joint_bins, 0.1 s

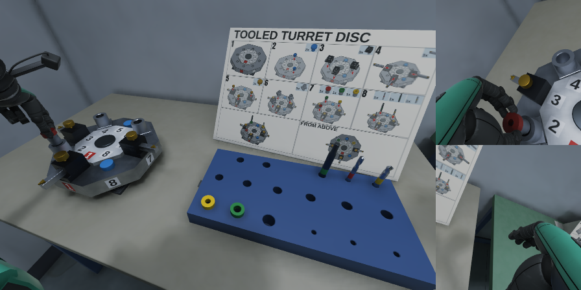R joints 111 87 -52 118 84 -112 48, 373 -400 306, 0 1 -100, 90 -43 0, 96, tips 15 -12 123, 21 106 124, 4 106 125, -13 107 122, -28 104 102. L joints 143 105 -114 111 53 -95 58, 396 584 126, -1 1 -100, -51 -86 0, 23, tips 15 -26 124, 25 -63 125, 6 -65 126, -10 -42 56, -22 -42 51. Torso joints 222. Base. Head 17 32. Camera 152 27 387, 72 25 -64, 29 -96 -4

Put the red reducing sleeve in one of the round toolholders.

128 128 128 128 128 128 128 255 128 128 128 128 128 128 128 128 128 128 128 128 128 128 128 127 128 127 128 128 129 129 23 128 128 128 128 128 128 128 128 128 128 128 128 128 128 128 128 128 128 128 128 128
